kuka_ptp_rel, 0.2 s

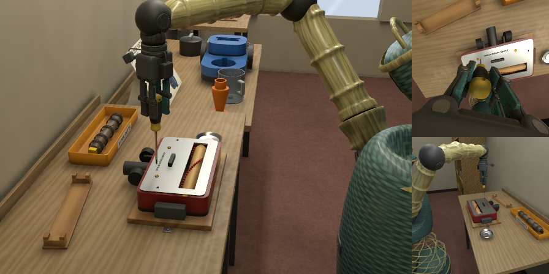R joints 149 30 52 94 138 88 78, 685 -129 230, 1 0 -100, -53 -85 -1, 31. Torso joints 403. Camera 432 1051 744, 9 -89 -44, -99 -11 2

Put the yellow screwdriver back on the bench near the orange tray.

PTP_REL {A1 0.85, A2 2.54, A3 -2.15, A4 -1.05, A5 -1.02, A6 1.37, A7 0.11}
GRIP(21.4)
